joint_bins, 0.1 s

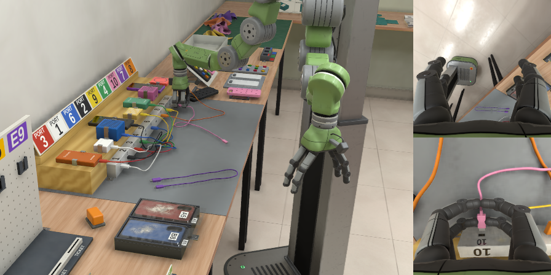R joints 60 13 16 59 142 112 22, 298 -585 19, -5 3 -100, 48 87 1, 0, tips 19 -8 131, 18 4 131, -18 12 130, -18 -15 129. L joints 66 -16 84 47 116 152 -124, 250 577 255, 0 0 -100, 100 10 0, 126, tips 18 74 147, 18 -74 147, -18 -74 147, -18 74 147. Torso joints 819. Base. Camera 865 1637 893, -27 -87 -41, -96 28 3

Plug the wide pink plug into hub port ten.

128 129 128 127 128 128 128 0 128 128 128 128 128 128 128 128 128 128 128 128 128 128 128 128 128 128 128 255 128 128 128 128 128 128 128 128 128 128 128 128 128 128 128 128
